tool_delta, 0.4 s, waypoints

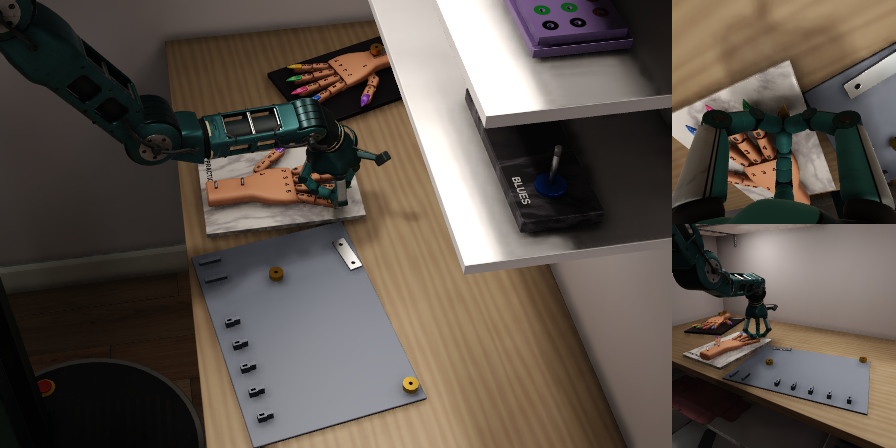R 0 1353 1377, -1 100 0, -68 0 -73, 5, tips 0 -12 135, 8 5 135, -9 5 135. Base. Camera 1389, 0 72 70, 100 0 0

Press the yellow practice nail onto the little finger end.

R500502510500500500501t500500502i501500502m500500502 B500500500
